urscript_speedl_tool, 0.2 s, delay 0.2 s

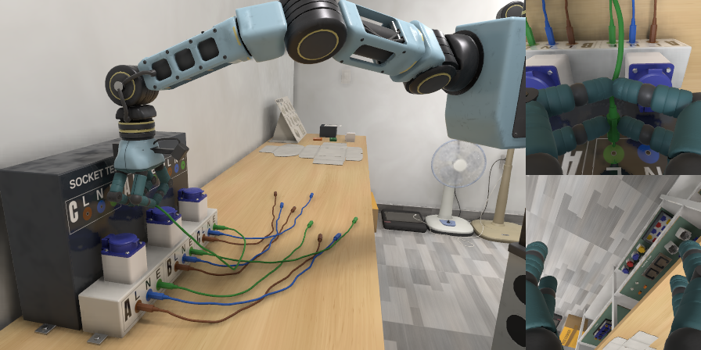R 698 57 1147, 0 100 0, -96 0 -28, 112, tips 19 -66 131, 19 66 131, -19 66 131, -19 -66 131. L -212 240 647, 1 100 -1, -27 0 -96, 0, tips 19 5 108, 19 -7 109, -19 -10 107, -19 11 107. Base. Camera 416, 0 26 97, 100 0 0

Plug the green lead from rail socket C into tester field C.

speedl(in_tool([0.000, 0.000, 0.000, 0.00, 0.00, 0.00]), a=5) # right
rq_move(0) # right
set_thumb([0.000, 0.000, 0.000]) # right
set_index([0.000, 0.000, 0.000]) # right
set_middle([0.000, 0.000, 0.000]) # right
set_ring([0.000, 0.000, 0.000]) # right
speedl(in_tool([-0.017, -0.002, 0.000, 0.00, 0.00, 0.00]), a=5) # left
rq_move(255) # left
set_thumb([0.000, 0.000, 0.000]) # left
set_index([0.000, 0.000, 0.000]) # left
set_middle([0.000, 0.000, 0.000]) # left
set_ring([0.000, 0.000, 0.000]) # left
set_base([0.000, 0.000, 0.00])
